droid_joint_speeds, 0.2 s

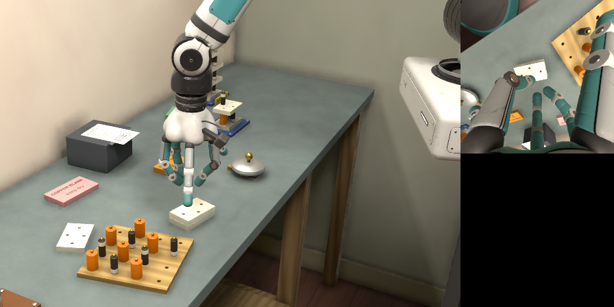R joints -5 42 106 0 32 17, 572 40 104, 0 -1 -100, 98 -20 0, 22, tips 0 -19 147, 113 -37 129, 11 16 146, -11 16 147, -113 -37 129. Torso joints 778. Camera 437 1116 673, 5 -90 -43, -100 -8 5

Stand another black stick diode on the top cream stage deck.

[-0.46, 0.14, -0.18, 0.00, 0.04, 0.46, 0.86, 0.000, 0.000, 0.000, 0.000, 0.000, 0.000, 0.000, 0.000, 0.000, 0.000, 0.000, 0.000, 0.000, 0.000, 0.000, 0.000]
